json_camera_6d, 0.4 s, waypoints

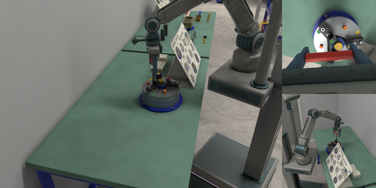R 62 -141 1311, 5 83 55, -14 -54 83, 95. Base. Camera 1679, -4 -84 -55
{"arm": {"position": [0.062, -0.141, 1.311], "rotation": [-0.990, 0.116, -0.086, -0.135, -0.541, 0.830], "gripper": 0.095}, "base": [0.000, 0.000, 0.000]}

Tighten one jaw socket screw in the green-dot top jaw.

{"arm": {"position": [0.062, -0.139, 1.308], "rotation": [-0.759, -0.323, 0.565, 0.649, -0.440, 0.621], "gripper": 0.085}, "base": [0.000, 0.000, 0.000]}
